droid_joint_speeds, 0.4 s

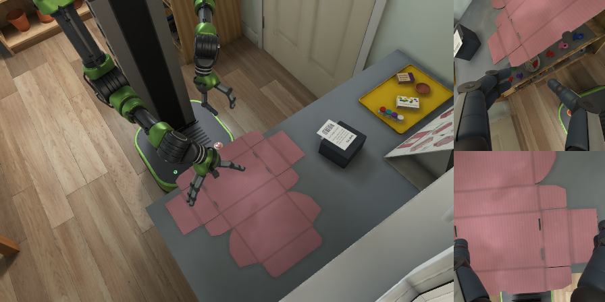R joints -9 9 88 37 -71 85, 605 -89 804, 41 -2 -91, 0 -100 2, 126, tips 0 -102 127, 12 102 129, -12 102 129. L joints -31 -33 125 14 -68 69, 348 102 816, 67 10 -73, -44 -75 -50, 59, tips 0 39 145, 12 -37 147, -12 -37 147. Torso joints 632. Base. Camera 1076 -255 1845, -47 22 -86, 55 83 -9

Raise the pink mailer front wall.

[0.00, 0.00, 0.05, -0.01, -0.04, 0.03, 0.00, 0.000, 0.000, 0.000, 0.000, 0.000, 0.000, 0.000, 0.000, 0.000, 0.00, 0.00, 0.05, -0.01, -0.04, 0.01, 0.53, 0.000, 0.000, 0.000, 0.000, 0.000, 0.000, 0.000, 0.000, 0.000, -0.089, 0.000, 0.000, 0.000]
